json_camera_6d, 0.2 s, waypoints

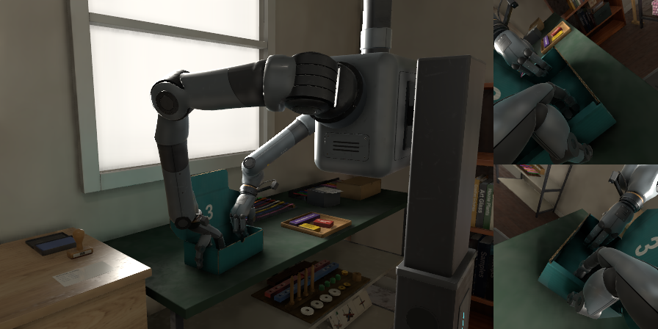R 1 242 1324, 11 98 19, -56 22 -80, 5, tips 15 35 122, 24 55 122, 6 56 120, -14 44 56. L -114 292 1162, -5 99 9, -62 4 -78, 59, tips 17 -8 123, 27 -85 124, 6 -82 124, -13 -41 65. Base. Camera 1296, 0 -99 -16
{"right": {"position": [0.001, 0.242, 1.324], "rotation": [0.823, 0.020, -0.567, -0.557, 0.218, -0.801], "gripper": 0.005, "thumb": [0.015, 0.035, 0.122], "index": [0.024, 0.055, 0.122], "middle": [0.006, 0.056, 0.120], "ring": [-0.014, 0.044, 0.056]}, "left": {"position": [-0.114, 0.292, 1.162], "rotation": [0.782, 0.097, -0.616, -0.621, 0.037, -0.783], "gripper": 0.059, "thumb": [0.017, -0.008, 0.123], "index": [0.027, -0.085, 0.124], "middle": [0.006, -0.082, 0.124], "ring": [-0.013, -0.041, 0.065]}, "base": [0.000, 0.000, 0.000]}

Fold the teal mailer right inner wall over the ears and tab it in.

{"right": {"position": [0.005, 0.247, 1.327], "rotation": [0.817, 0.060, -0.574, -0.576, 0.147, -0.804], "gripper": 0.000, "thumb": [0.021, 0.063, 0.109], "index": [0.023, 0.048, 0.119], "middle": [0.006, 0.056, 0.119], "ring": [-0.013, 0.043, 0.056]}, "left": {"position": [-0.115, 0.305, 1.161], "rotation": [0.782, 0.097, -0.615, -0.618, -0.002, -0.786], "gripper": 0.057, "thumb": [0.017, -0.010, 0.123], "index": [0.027, -0.085, 0.125], "middle": [0.006, -0.083, 0.125], "ring": [-0.013, -0.041, 0.065]}, "base": [0.000, 0.000, 0.000]}
